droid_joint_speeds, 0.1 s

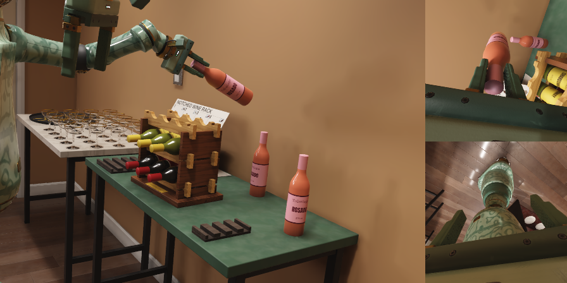R joints 138 71 -98 130 -94 127 -132, 278 -269 451, -9 12 -99, -48 -88 -7, 110. L joints 83 43 -65 104 53 -93 1, 654 248 440, 91 14 -40, -39 -5 -92, 28. Torso joints 377. Base. Camera 238 -1062 495, 33 92 -20, 94 -32 9

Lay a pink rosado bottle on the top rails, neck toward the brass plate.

[0.00, 0.00, 0.00, 0.00, 0.00, 0.00, 0.00, 0.00, -0.60, 0.19, -0.17, 0.58, -1.18, -0.16, 0.76, 0.84, 0.000, 0.000, 0.000, 0.00]
